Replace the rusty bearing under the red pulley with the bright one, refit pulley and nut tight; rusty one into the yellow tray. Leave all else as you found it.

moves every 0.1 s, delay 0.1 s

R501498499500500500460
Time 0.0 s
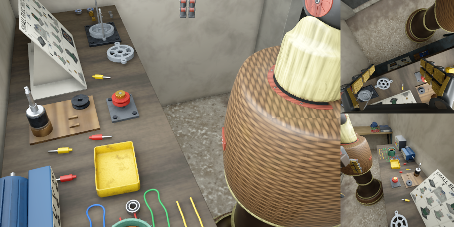C542 R513608497500600499496499400132e548463434

R496499494500505500460
R487501486501513501460
R475504476501518501500
R466505467500519500500
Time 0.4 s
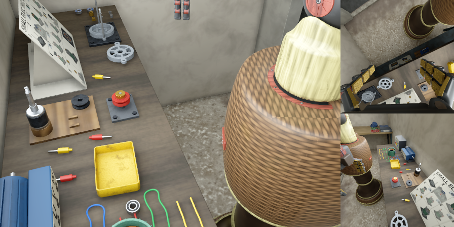C542 R509609493500600500483500401131e547463432

R461506463500519500460
R459506462500519501460
R460507462499519501460
R460506462499520502460
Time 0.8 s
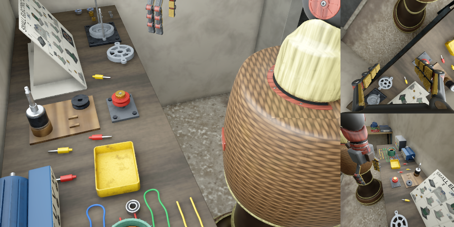C542 R492612478501600501456501410103e539464427

R460507463499520502460
R460508462499519501460
R461513462499519501468
R462517464500519501500
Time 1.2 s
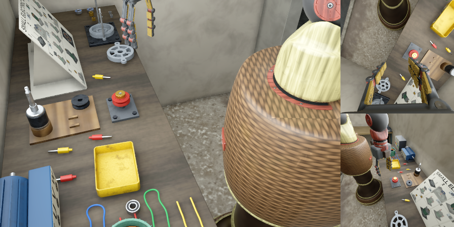C542 R475616463501600500432501426066e530466422

R465525468499520501500
R470534472499520501500
R480536480499520501500
R490532489500519502500
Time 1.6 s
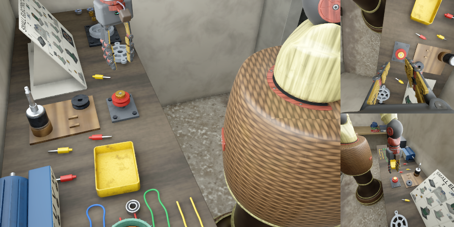C542 R460629450501600500414501449048e517474420

R498520496500514502500
R501508499500507501500
hold
hold
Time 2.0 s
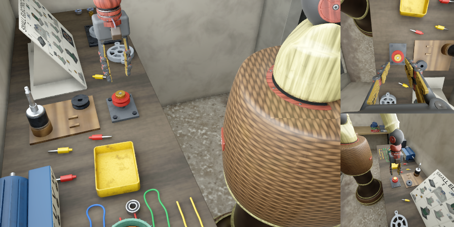C542 R459636449501600500407501464048e511480421

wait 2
R501498499
R501497499
R502496499
hold
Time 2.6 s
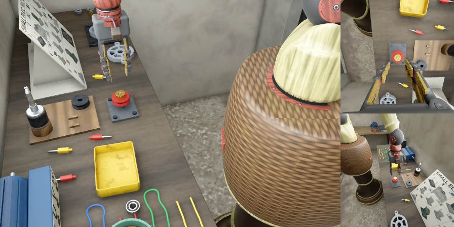C542 R459636449500600500407500464048e511480421

R501498499
hold
R501501499500502500496
R501508498500508501500
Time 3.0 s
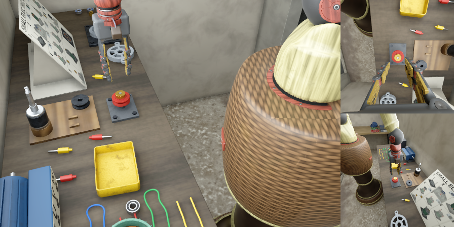C542 R459636449500600500407500464048e511480421

R501517498500514501500
R501524497500518500500
R501527497500519500500
R501526498500518501500
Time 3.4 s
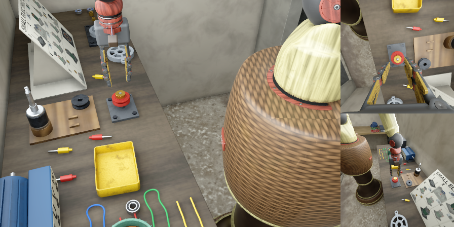C542 R459643448500600500402500481044e508484422

R501523498500518501500
R502516499500518500500
R501510499500516500477
R500503499500509501500
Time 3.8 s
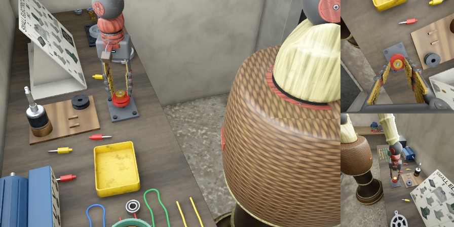C542 R459653448500600500400500508044e503492424

hold
hold
hold
hold
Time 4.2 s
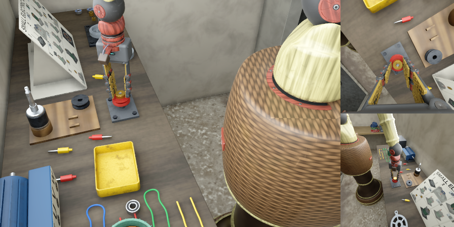C542 R459654448499600500401500516032e503492425

R502499499500496500500
R501499499501477500500
R500499500501456500500
R500499499501445499500
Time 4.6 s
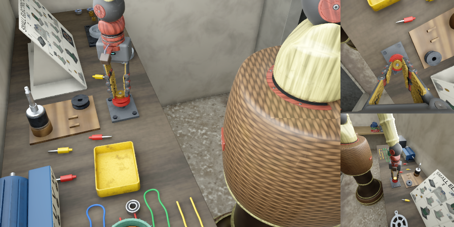C542 R458654448499600500400499504029e503492425

R500499499500442499500
R501499499500442499500
R501499499501442500500
R501499498501442500500
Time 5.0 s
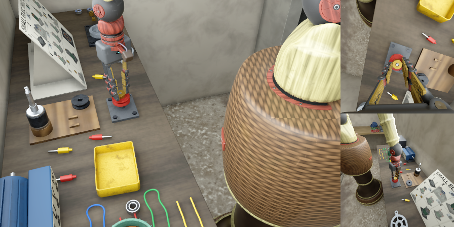C542 R458654448500600499429500430029e502493425

R501499498501443500500
R501499499501443500500
R501499499501443500500
R501499499501443500500
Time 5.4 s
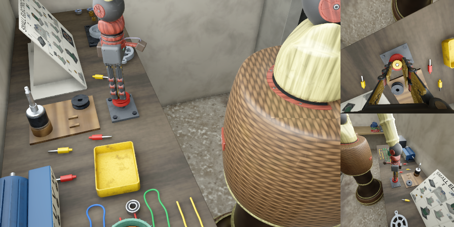C542 R458654448499600499504499400029e503493425

R501499499501443500500
R501499499501443500500
R501499499501443500500
R501499499501443500500
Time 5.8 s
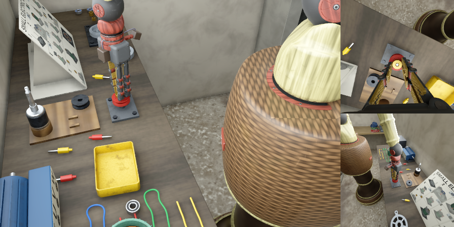C542 R458654448500600499576499435029e503493425

R501499499501443501500
R501499499501443501500
R501499499501443501500
R500499499501443500500
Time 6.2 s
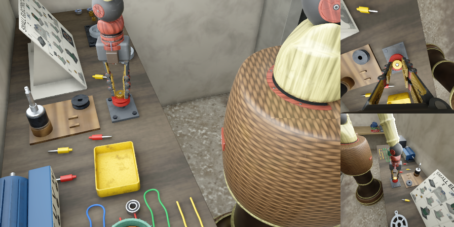C542 R458654448500600499599500513029e503493425

R500499499501447500500
R500499499500466501500
R500499499500487501500
hold
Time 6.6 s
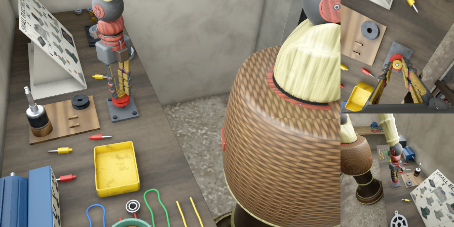C542 R458654448500600500568500574029e503493425

hold
R501499499500503500510
R501500499500504500508
R501500499500504500500
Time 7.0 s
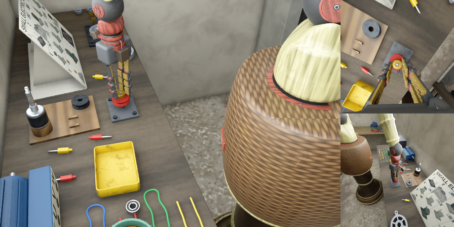C542 R458654448500600500567500574029e503493425

R501499499500506500500
R501498499500523501500
R500497499500542501500
R501498499500553500500
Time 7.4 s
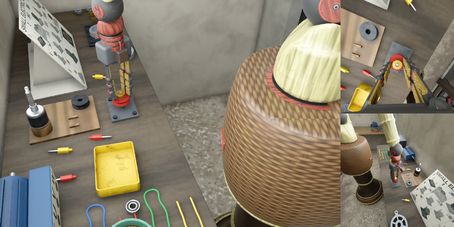C542 R458655448500600500578500563037e503493425

R501499499500555500500
R501499499500555500500
R501498499500555500500
R501498499500555500500
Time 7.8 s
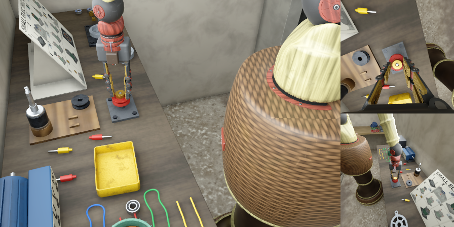C542 R458655448500600500599500489037e503493425

R501498499500555501500
R501498499500555501500
R501498499500555500500
R501499499499555500500
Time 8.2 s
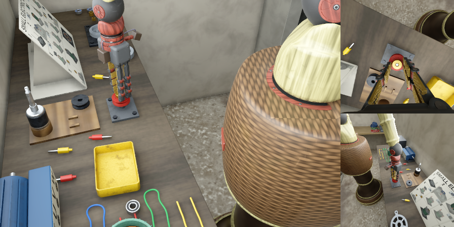C542 R458655448500600500561500421037e503493424

R501499499499555500500
R501498500500555500500
R501498500500555500500
R501498499500555501500
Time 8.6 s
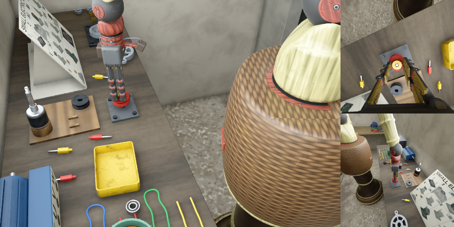C542 R458655448500600500486500401037e503493425

R501498499500555501500
R501498499500555500500
R501498499499555500500
R501499499500555500500
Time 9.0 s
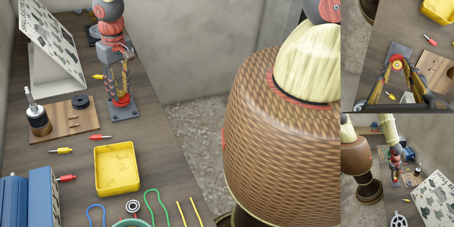C542 R458655448500600500419500441037e503493425

R501498499500555501500
R501498499500554501500
R501498499500554500500
R501498499499555500500
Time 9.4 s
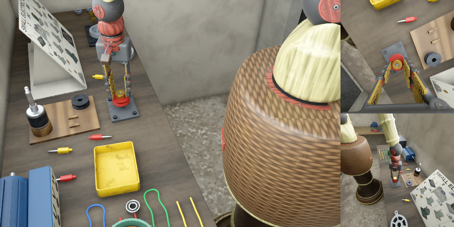C542 R458655448500600500401500517037e503493424

R500498499500555501500
R501498499500555501500
R501499499500555500500
R501498499500555500500
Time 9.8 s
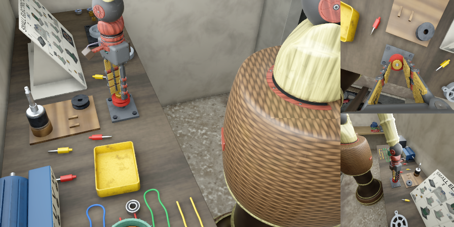C542 R458655448500600500444500583037e503493424

R500498499500552500484
R501498499500535501500
R501499499500516501500
R501498499500505500500
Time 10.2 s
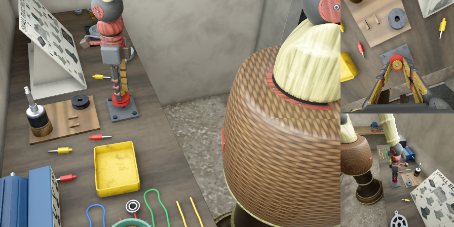C542 R458655448500600500509500600037e503493424

R501498499500498500500
R501498499500477500500
R501498499500456500500
R501498499501446500500
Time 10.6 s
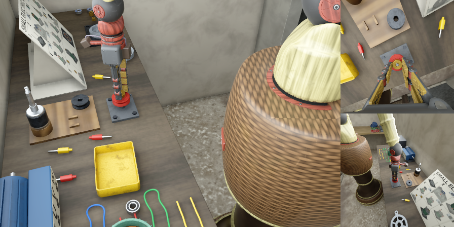C542 R458655448500600500501500600029e503493424

R501498499501445500500
R501498499500444500500
R501498499500444500500
R501498499501444500490
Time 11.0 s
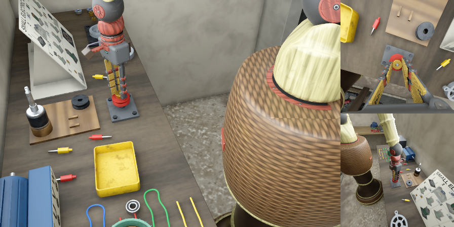C542 R458654448500600500429500571029e503493425

R501498499501444500500
R501498499501444500500
R501498499500444500500
R501498499500444499500
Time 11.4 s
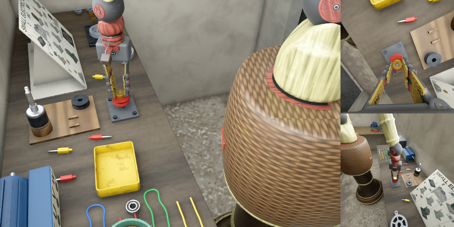C542 R458654448500600500400500497029e503493424

R501498499501445499500
R501498499501445500500
R501498499501444500500
R501498499501444499500
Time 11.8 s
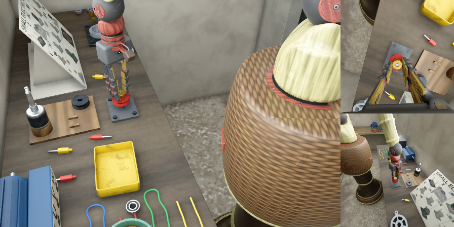C542 R458654448499600500433500426029e503493424

R501498499501444499500
R501498498501444499500
R501498498501444500500
R501498498501444500500
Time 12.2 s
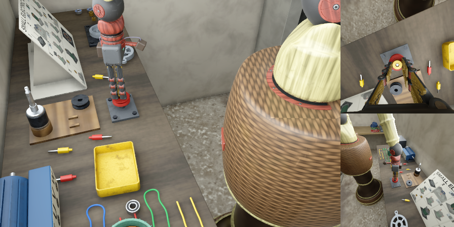C542 R458654448500600500508500400029e503493425

R501498498501444500500
R501498498501444500500
R501498498501444500500
R501498498501444500500
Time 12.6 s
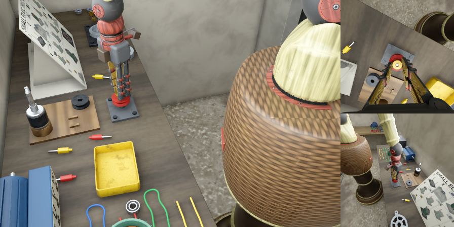C542 R458654448500600500578500438029e503493424

R501498498501444500500
R501498499500444500500
R501498499500444500500
R501498499500444500500
